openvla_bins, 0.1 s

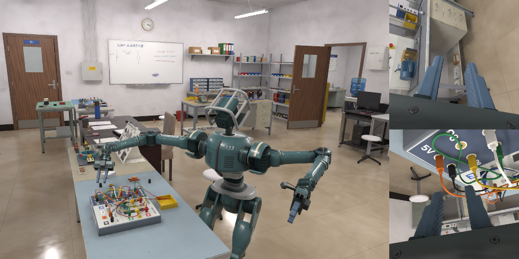R -552 304 1716, -1 86 -51, 100 4 5, 29. L 396 358 1184, -54 51 -67, 1 80 60, 30. Base. Camera 846, 2 -97 -23

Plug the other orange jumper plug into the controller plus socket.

135 121 128 136 113 138 73 128 128 128 128 128 128 69 128 128 128
